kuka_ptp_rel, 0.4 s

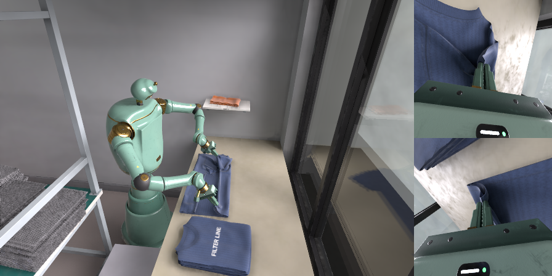R joints 61 37 -74 83 57 -62 -20, 614 -204 862, 55 11 -83, -83 3 -55, 2. L joints 79 48 -109 115 58 -101 30, 485 283 889, 54 36 -76, 82 -4 57, 2. Torso joints 362. Base. Camera 877 -1267 1877, -25 85 -47, 96 29 1

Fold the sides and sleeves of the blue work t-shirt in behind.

R: PTP_REL {A1 -3.96, A2 2.00, A3 -0.17, A4 4.00, A5 -9.98, A6 3.19, A7 3.55}
R: GRIP(3.1)
L: PTP_REL {A1 -4.03, A2 3.80, A3 -2.75, A4 5.18, A5 -12.64, A6 4.49, A7 1.00}
L: GRIP(2.1)
